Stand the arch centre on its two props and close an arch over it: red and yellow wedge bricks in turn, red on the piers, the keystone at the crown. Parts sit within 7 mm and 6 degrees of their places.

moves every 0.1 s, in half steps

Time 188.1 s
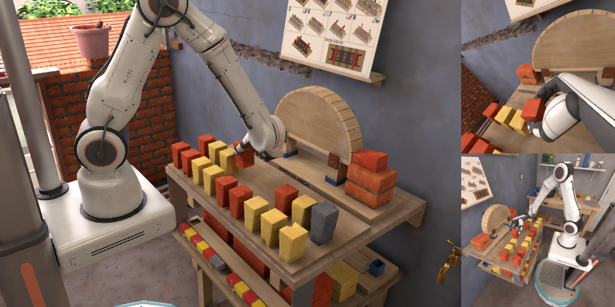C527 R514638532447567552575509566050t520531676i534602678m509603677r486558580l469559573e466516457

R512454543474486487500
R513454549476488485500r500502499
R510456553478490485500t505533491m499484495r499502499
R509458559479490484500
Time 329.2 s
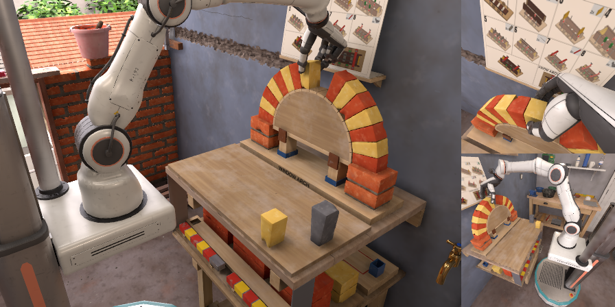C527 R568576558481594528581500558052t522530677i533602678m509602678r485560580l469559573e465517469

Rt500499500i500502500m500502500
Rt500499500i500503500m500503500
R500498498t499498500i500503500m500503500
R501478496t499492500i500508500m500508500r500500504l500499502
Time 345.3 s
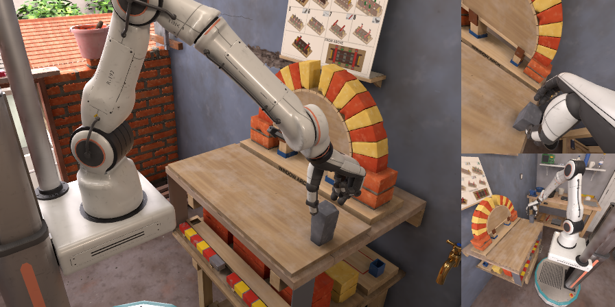C527 R564640450500600501582499557068t522522677i533611678m509611678r486557594l470555585e461513441

R500546498t500509500i500492500m500492500
R500534500t500512500i500488500m500488500
R502518498t500511500i500489500m500489500
Rt500508498i500497499m500497499r500500498l500500499
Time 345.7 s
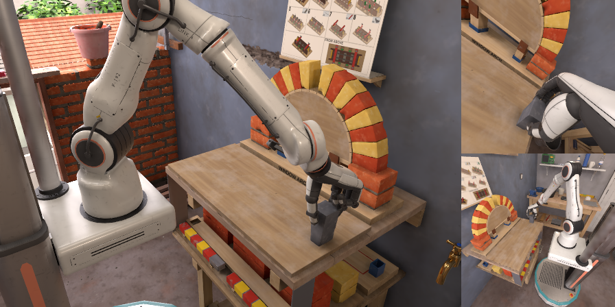C527 R564647450501600501582499557052t522529677i533602678m509602678r486557594l470555585e465515440

Rt502524494i499491497m500492496r500500496l500500497
Rt503538489i498484496m499486494r500500496l501500496
Rt503538489i498483496m499484495r500500496l501501496
Rt503538489i498480496m499482495r500500496l501501496
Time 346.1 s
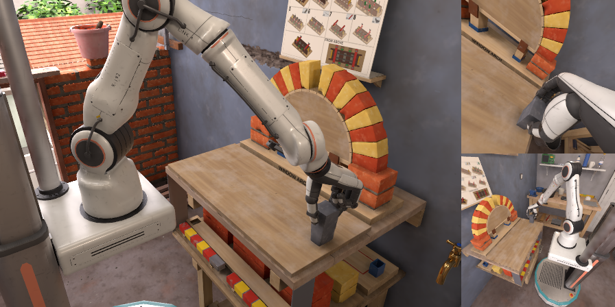C527 R564648450501600501582499557050t522531676i533602678m509602677r486557590l470556581e465515440

R502498500t503538489r500500496l501501496
R502480502r500501496l500501497
R500458508r499501496l500501497
R502430521500498500500
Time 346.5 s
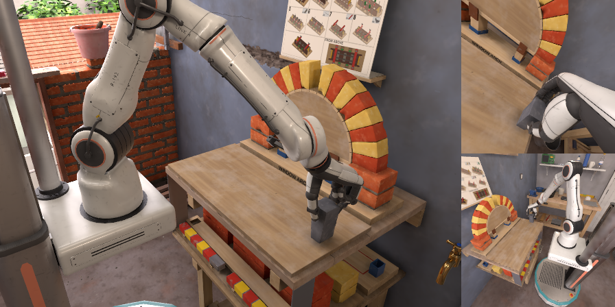C527 R564644451501600501582499557050t522531676i533602678m509602678r486558585l470557576e462514441

R504410533t503537489i498481495r499501496l500501497
R505402546
R505402554502498500500t503536490i498482496m500483495l500501498
R505402558m500484495r500502498l500501498
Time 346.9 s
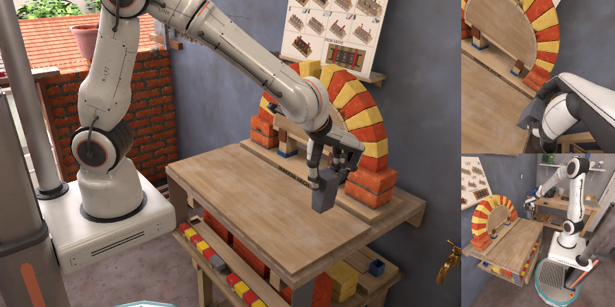C527 R564624461501600501581499558050t522531676i533602678m509602678r486558581l469558573e452509445

R507404558
R506406562
R506408562t503535491i499483496r500502499
R507406565t503534491
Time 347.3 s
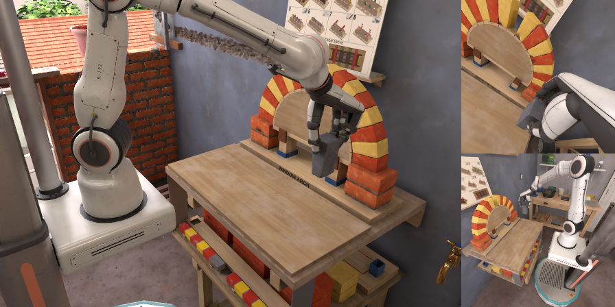C527 R565604474500600501581499558050t522531676i533602678m509602678r486560579l469559572e444507448

R507408565
R504412564m499484495
R503410568
R501410567
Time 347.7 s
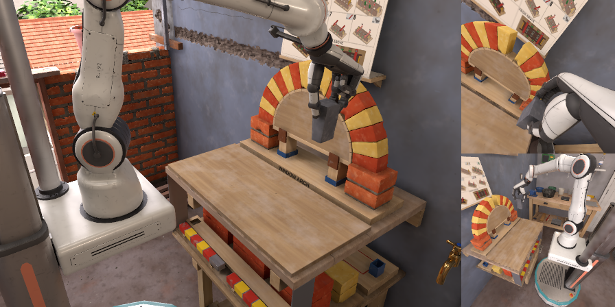C527 R566585489500600501581499558050t522531676i534602678m509602678r486561579l469559572e441507450

R501414567
R498416569
R498414573
R495416575t503533491i498484496m499485495
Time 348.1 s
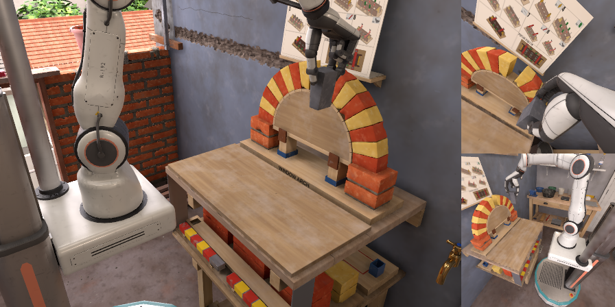C527 R565566505500600501581499558050t522531676i534602678m509602678r486561579l469559572e443507453

R495422575
R498426581
R502430584
R509442587
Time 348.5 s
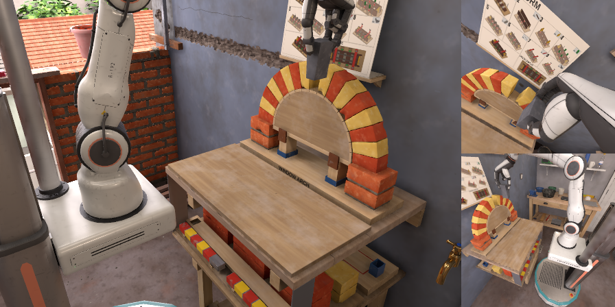C527 R565550523500600501581500558050t522531676i533602678m508602678r486561579l469559572e449509458

R517458587
R527480587
R535502580500502500500
R538524567
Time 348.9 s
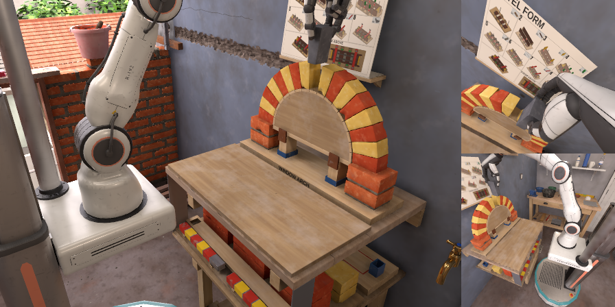C527 R570546542499600500582501558050t522531676i533602678m508602678r486561579l469559572e462516469

R531534549
R520530524t503534491i498483496m500484495
R511520508
R503510496
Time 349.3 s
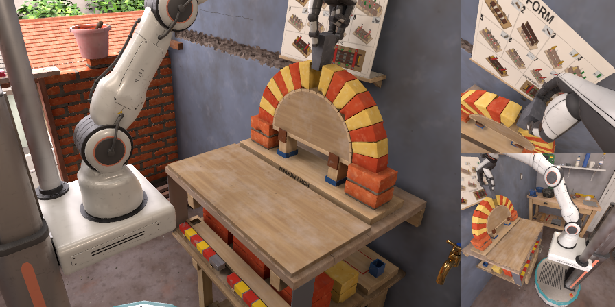C527 R574553549499600500582501558050t522531676i533602678m509602678r486561579l469559572e468520474

R501502496
hold
hold
hold
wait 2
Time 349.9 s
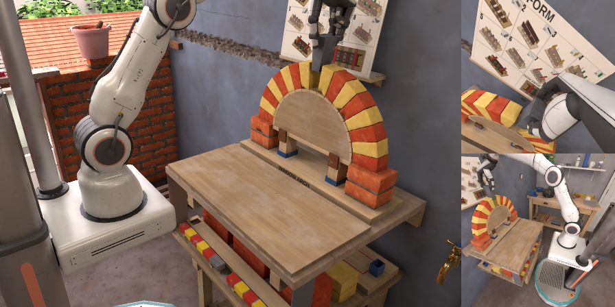C527 R575554549500600501582500558050t522531676i533602678m509602678r486561579l469559572e467520473

R499494494
hold
hold
hold
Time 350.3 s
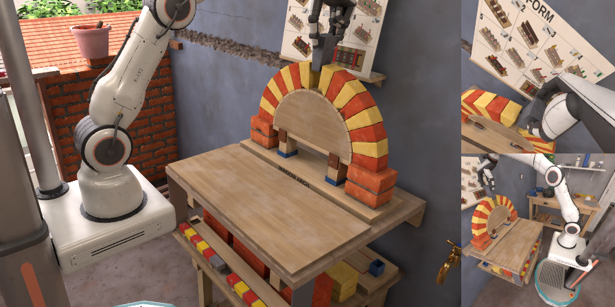C527 R575554549500600501582500558050t522531676i533602678m509602678r486561579l469559572e467520473

R499510496
R499522496
R498530498
R498530498498502498500
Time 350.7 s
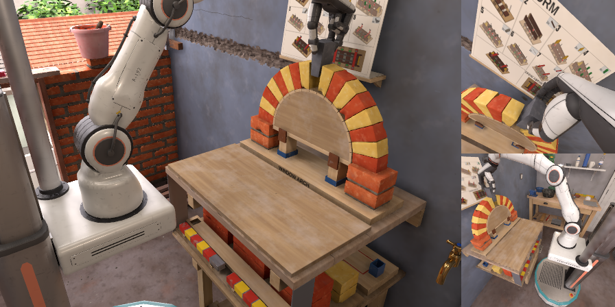C527 R574559549500600500582500557050t522531676i533602678m509602678r486561579l469559572e465519472

R498530498
R498528498
R500528498
R500530498
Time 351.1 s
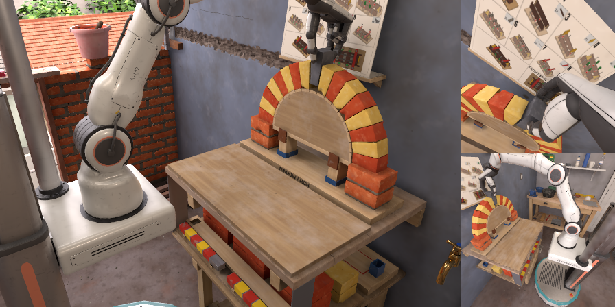C527 R574566549500600500582500557050t522531676i533602678m509602678r486561579l469559572e464517472

R498524498
R498516498
R500508498
hold
